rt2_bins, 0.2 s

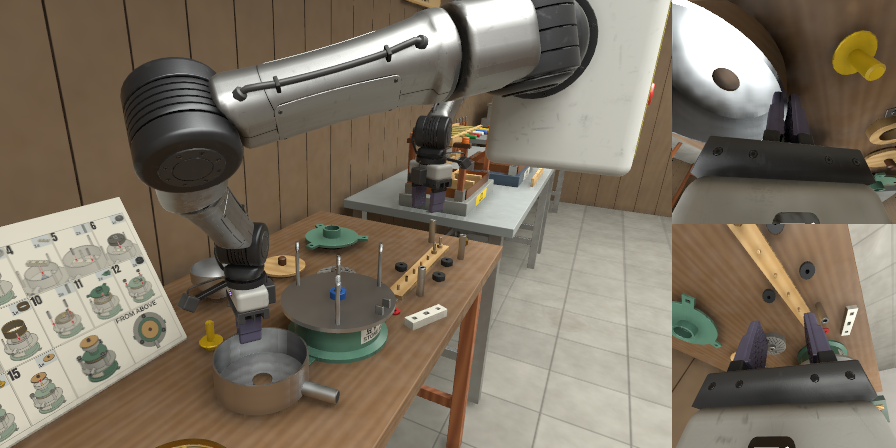R 296 -203 189, 0 0 -100, -92 39 0, 47. L 424 297 54, 1 0 -100, 85 -53 1, 6. Base. Camera -71 789 505, 50 -79 -34, -84 -54 1

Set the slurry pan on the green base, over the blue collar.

0 128 128 128 128 128 128 128 128 128 149 128 128 128 255 128 128 128
